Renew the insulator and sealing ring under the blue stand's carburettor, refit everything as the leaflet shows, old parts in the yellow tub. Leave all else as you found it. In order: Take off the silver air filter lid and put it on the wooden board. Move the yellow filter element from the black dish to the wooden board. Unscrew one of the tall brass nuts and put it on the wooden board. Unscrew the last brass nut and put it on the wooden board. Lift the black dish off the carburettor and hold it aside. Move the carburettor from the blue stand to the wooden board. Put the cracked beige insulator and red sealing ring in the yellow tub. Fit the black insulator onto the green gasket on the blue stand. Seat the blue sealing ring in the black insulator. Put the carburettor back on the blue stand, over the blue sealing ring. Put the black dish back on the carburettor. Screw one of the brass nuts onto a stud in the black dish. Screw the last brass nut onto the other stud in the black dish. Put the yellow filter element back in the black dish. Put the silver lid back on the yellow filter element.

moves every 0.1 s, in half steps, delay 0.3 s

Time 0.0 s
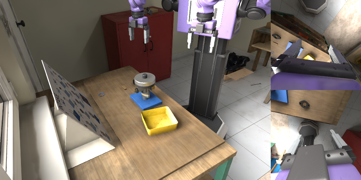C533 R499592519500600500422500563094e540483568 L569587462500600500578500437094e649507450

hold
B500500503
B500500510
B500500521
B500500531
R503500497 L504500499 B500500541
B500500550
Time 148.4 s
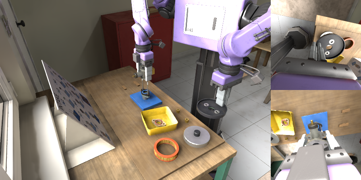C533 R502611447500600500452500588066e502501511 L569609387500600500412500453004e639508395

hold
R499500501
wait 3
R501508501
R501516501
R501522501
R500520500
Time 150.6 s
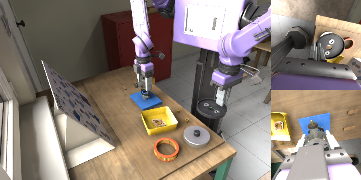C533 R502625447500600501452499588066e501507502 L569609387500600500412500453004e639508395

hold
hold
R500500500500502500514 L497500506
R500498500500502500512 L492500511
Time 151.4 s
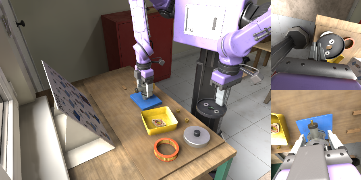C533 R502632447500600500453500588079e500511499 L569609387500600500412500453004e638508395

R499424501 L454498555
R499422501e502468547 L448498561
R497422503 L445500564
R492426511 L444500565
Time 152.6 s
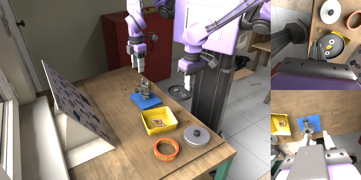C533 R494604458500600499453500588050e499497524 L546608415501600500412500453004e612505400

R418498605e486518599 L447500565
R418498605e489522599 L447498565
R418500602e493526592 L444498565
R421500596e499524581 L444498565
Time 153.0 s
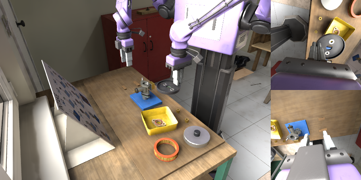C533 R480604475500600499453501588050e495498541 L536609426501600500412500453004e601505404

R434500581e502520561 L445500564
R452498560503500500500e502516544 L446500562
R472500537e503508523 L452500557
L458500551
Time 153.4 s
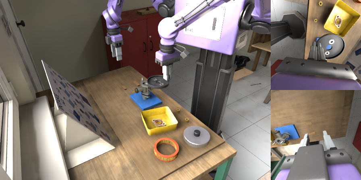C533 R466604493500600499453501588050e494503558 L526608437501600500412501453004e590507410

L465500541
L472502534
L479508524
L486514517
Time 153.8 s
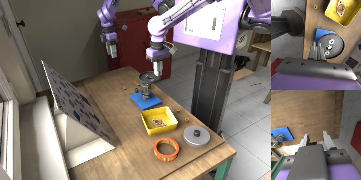C533 R460604501501600500453501588050e494505564 L518609448501600500412500453004e582510416

L493518510
L496518504
L499512501
hold
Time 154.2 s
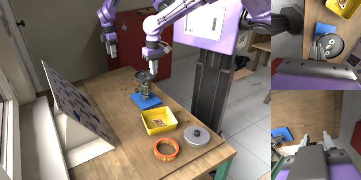C533 R460604501500600500453500588050e494505563 L514610453500600500412500453004e578512420

hold
hold
hold
L501504499
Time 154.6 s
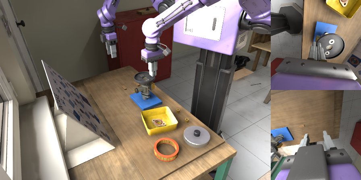C533 R460604501500600500453500588050e494505563 L513612453500600500412500453004e576513420

L501510499
L501514499
L500514500
L500514500
L500514500
L500514500
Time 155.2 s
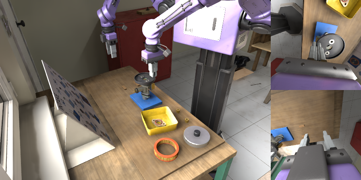C533 R460604501500600500453500588050e494505563 L513613453500600500412500453004e576514420

L500514500
L500514500
L500514500
hold
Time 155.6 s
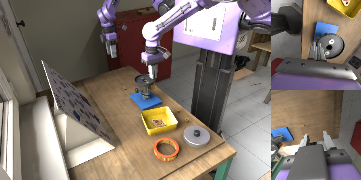C533 R460604501500600500453500588050e494505563 L513616453500600500412500453004e575515420

hold
hold
hold
L500500500500498500514
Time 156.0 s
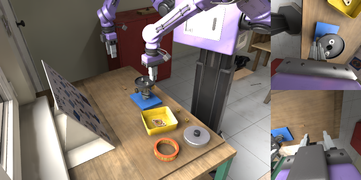C533 R460604501500600500453500588050e494505563 L513618453500600500412500453004e574516420

hold
hold
hold
hold
hold
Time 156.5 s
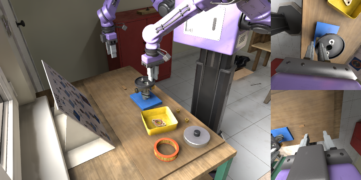C533 R460604501500600500453500588050e494505563 L513618453500600500412500452018e574516420

L501482499
L501462499
L504442496
L510436490
L520450477e534466489
L532476465500500500508
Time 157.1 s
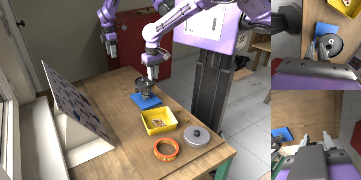C533 R460604501500600500453500588050e494505563 L513616453500600500412500452018e575515420

L545516446
L558546433
L566566422
L572574419
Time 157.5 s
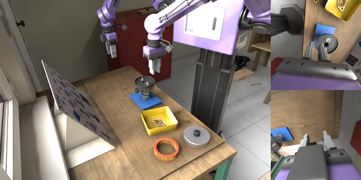C533 R460604501500600500453500588050e494505563 L516607450500600500412500452026e581509418

L572576416
L572576419
L563580428e520522466
L554582440
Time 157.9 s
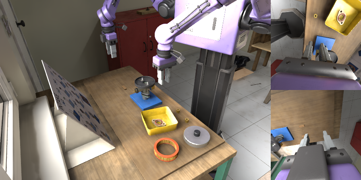C533 R460604501500600500453500588050e494505563 L526617438500600500412500452026e587511409

L535574459
L520562477
L507540493
hold
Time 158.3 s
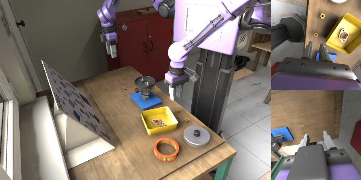C533 R460604501500600500453500588050e494505563 L537630425500600500412500452026e591515402

L500504500
hold
hold
hold
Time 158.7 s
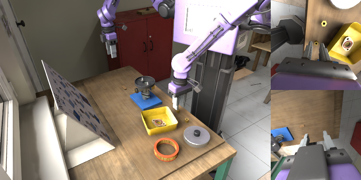C533 R460604501500600500453500588050e494505563 L540639422500600500412500452026e589519401

L499510499500504500500
L497520500500506500500
L497530500500506500500
L497530500
L500520500
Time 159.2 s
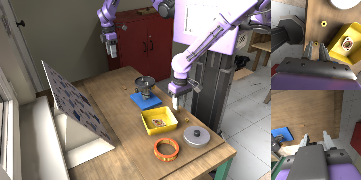C533 R460604501500600500453500588050e494505563 L540639422500600500412500452026e588519401

L500510500
hold
hold
hold
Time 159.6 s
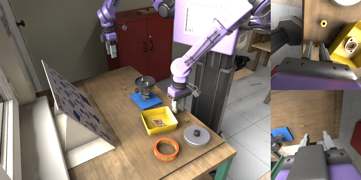C533 R460604501500600500453500588050e494505563 L539644422500600500411500455026e586522401

L500500500500500500474
hold
hold
hold
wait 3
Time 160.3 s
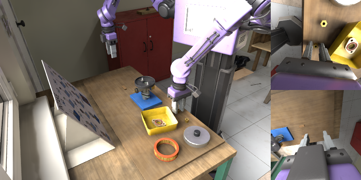C533 R460604501500600500453500588050e494505563 L539644422500600500411500455026e586522401

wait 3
L500480500
L499458501
L492426506
L483404514500498500500
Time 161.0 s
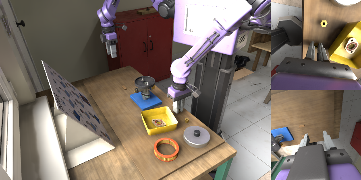C533 R460604501500600500453500588050e494505563 L539644422500600500411500455014e586522401

L465392527500496500500
L449396543500494500500e504458530
L428414558501490499500e476472541
L413432568501488499500
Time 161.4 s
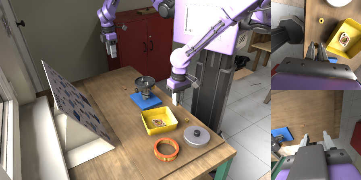C533 R460604501500600500453500588050e494505563 L537631423499600500411499454014e590517401

L403448575501488499500
L400458578500488500500
L401462580501486501500
L404464577501486501500
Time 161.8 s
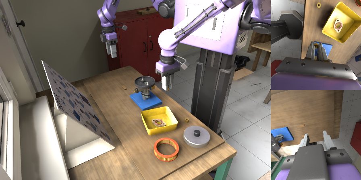C533 R460604501500600500453500588050e494504563 L525617433500600500414500449014e588511407

L414470567500488503500
L431480555499492501500
L452498537499494501500
L473514521
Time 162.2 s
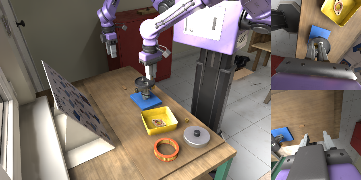C533 R460604501500600500453500588050e494504563 L508610446501600500418501442014e577514417

L487518510501498501500
hold
hold
hold
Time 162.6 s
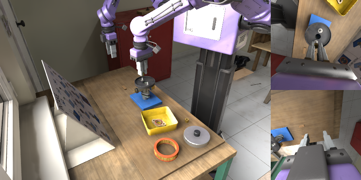C533 R460604501500600500453500588050e494504563 L500610453501600499420500440014e571518425

hold
L501506499
L501510499
L501516499
L500516500
L500516500
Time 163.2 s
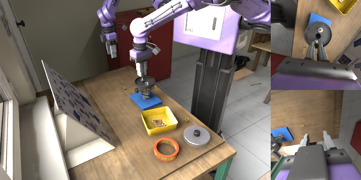C533 R460604501500600500453500588050e494504563 L500611453500600500420500439014e570519425

L499516499
hold
hold
hold
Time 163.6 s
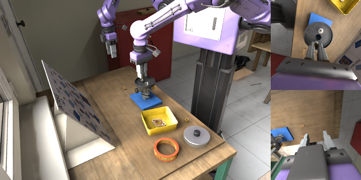C533 R460604501500600500453500588050e494504563 L500614453500600500420500439014e569520425

L500502497500546500500
L500502497500592500500e501506493
L500502497500628500500
L500502497500640500500
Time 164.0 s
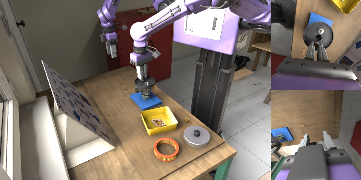C533 R460604501500600500453500588050e494504563 L500615453500600500420500440014e569521425

L500502497500642500500
L500502497500642500500
L499502499500642500500
L499502499500642500500e501510490
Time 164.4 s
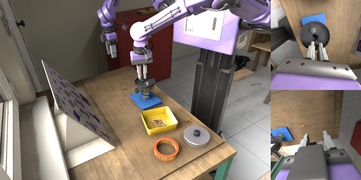C533 R460604501500600500453500588050e494505563 L500615453500600500400500497014e569523423

L499502499500642500500
L499502499500642500500
L499502499500642500500
L499502499501644501500
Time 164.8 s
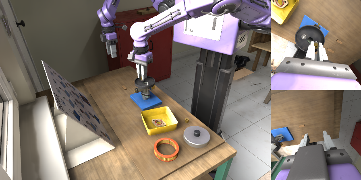C533 R460604501500600500453500588050e494505563 L500615453500600500431500572014e569525420

L499502499501644501500e500508492
L499502499500642500500
L499502499500642500500
L499502499500642500500
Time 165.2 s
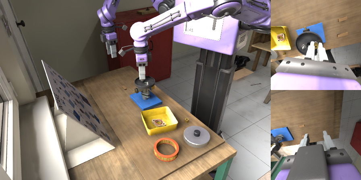C533 R460604501500600500453500588050e494505563 L500615453500600500507500600014e569527419

L499502499500644500500
L499502499500642500500
L499502499500642500500
L499502499500642500500e500504497
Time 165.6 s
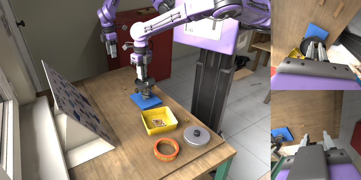C533 R460604501500600500453500588050e494505563 L500615453500600500579500561014e569528417

L499502499500644500500
L499502499500644500500
L499502499500642500500
L499502499500634500500
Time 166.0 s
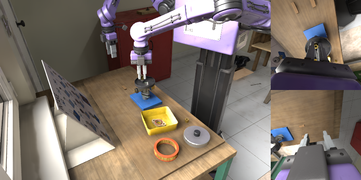C533 R460604501500600500453500588050e494505563 L500615453500600500598500482014e569530416

L499502499500596500500
hold
hold
hold
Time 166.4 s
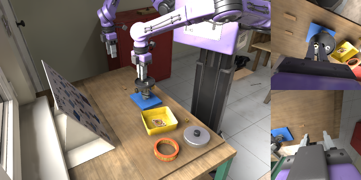C533 R460604501500600500453500588050e494505563 L500615453500600500553500415014e569531416

hold
L500502497500500500515
L500502497500500500509
L499502499500492500500
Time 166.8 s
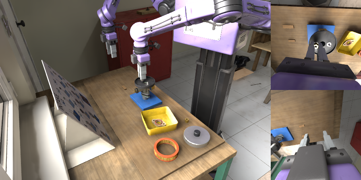C533 R460604501500600500453500588050e494505563 L500615453500600500533500406014e569531415

L500500500500452500500e500492506
L501498501500406500500
L501498501500372500500
L500498500500358500500
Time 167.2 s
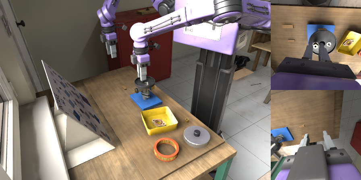C533 R460604501500600500453500588050e494505563 L500616452500600500534500406023e569531415

L500500500500354500500
L500500500500352500500
L500500500500352500500e499492507
L500500500500352500500
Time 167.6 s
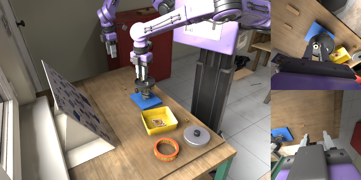C533 R460604501500600500453500588050e494505563 L500615453500600500583500445023e569530416

L500498500500354500500
L501498499500354500500
L501498499500354500500e500488508
L501500499500352500500
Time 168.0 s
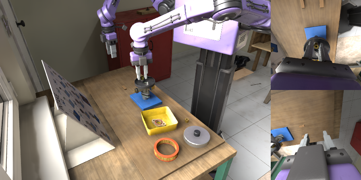C533 R460604501500600500453500588050e494505563 L500615453500600500596500529023e569529417

L500500500500352500500
R500498500 L501500501500352500500
L500500500500354500500
L500500500500354500500e499486513
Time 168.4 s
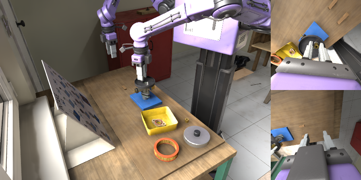C533 R460604501500600500453500588050e494505563 L500615452500600500540500592023e569527418

L500500500500354500500
L500498500500352500500
L500498500500352500500
L500498500500352500500
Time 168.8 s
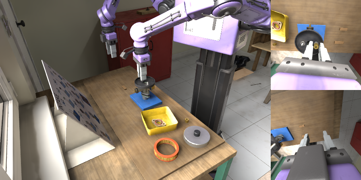C533 R460604501500600500453500588050e494505563 L500615453500600500455500589023e569526419

L500500500499354499500e499484521
L501500501500354500500
L500500500500354500500
L501500501500360500500
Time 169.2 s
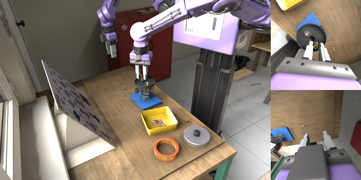C533 R460604501500600500453500588050e494504563 L500615453500600500403500523023e569524421

L501500499500400500500
L501498499500448500477
hold
L500500500
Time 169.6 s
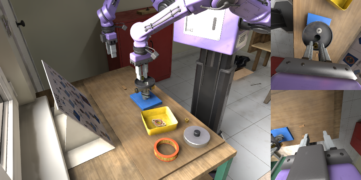C533 R460604501500600500453500588050e494504563 L500615453500600500419500441023e569521425

hold
L499500499500508500500
L499500499500548500500
L499500499500594500500e501508490
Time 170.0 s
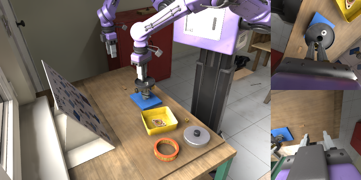C533 R460604501500600500453500588050e494504563 L500615453500600500435500424014e569520425

L499500499500630500500
L499500499500644500500
L499500499500648500500
L499500499500648500500
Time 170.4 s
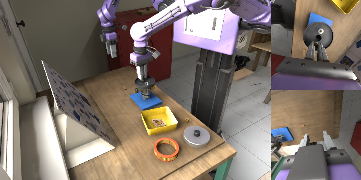C533 R460604501500600500453500588050e494505563 L500615453500600500414500449014e569521424

L499500499500648500500e501510487
L499500499500646500500
L499500499500646500500
L499500499500646500500
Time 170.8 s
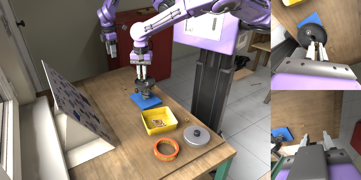C533 R460604501500600500453500588050e494505563 L500615453500600500406500533014e569524422

L499500499500648500500
L500500497500648500500e501506493
L500500497500648500500
L500500497500646500500
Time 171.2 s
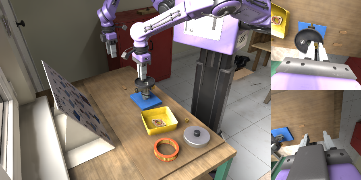C533 R460604501500600500453500588050e494504563 L500615453500600500464500593014e569526420

L500500497500646500500
L500500497500646500500
L500500497500648500500
L500500497500648500500e500504497
